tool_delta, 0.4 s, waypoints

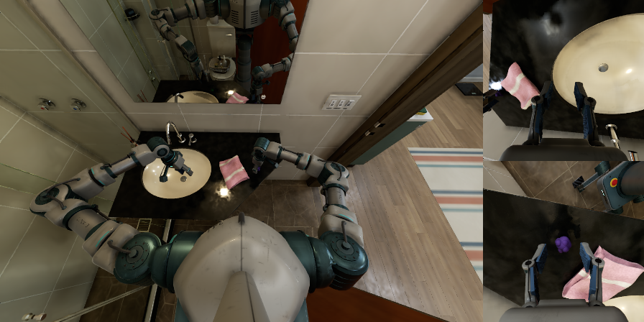R 98 853 412, 1 100 -1, -52 0 -85, 59. L -280 747 332, 21 98 -5, -94 21 26, 39. Base. Head 0 62. Camera 1771, 0 88 47, 100 0 0

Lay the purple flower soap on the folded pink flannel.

R501501523500500500500 L500500500 B500500500 E500500
